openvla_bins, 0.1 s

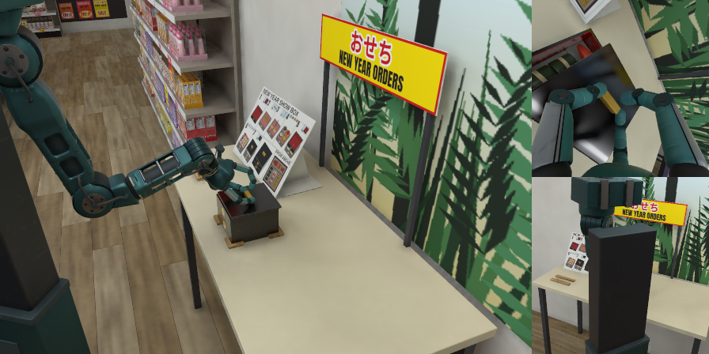R -45 38 1260, 72 42 55, 61 0 -80, 31, tips 0 -32 152, 8 4 144, -27 16 152. Base. Camera 810, -2 -87 -49

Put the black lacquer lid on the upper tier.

126 127 138 128 128 128 29 128 128 128 128 128 128 128 128 128 128 128 128
